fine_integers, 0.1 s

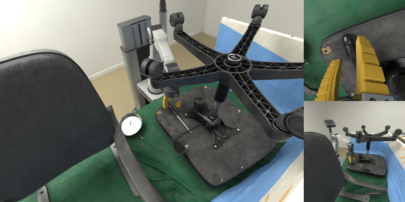R 383 -111 866, 0 0 -100, 8 100 0, 63. Camera 837 -494 1549, -59 33 -74, 56 82 -9
38272,-11071,86594,1231,31350,-24,6277

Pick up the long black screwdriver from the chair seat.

38178,-11032,85083,1234,31337,-37,6182
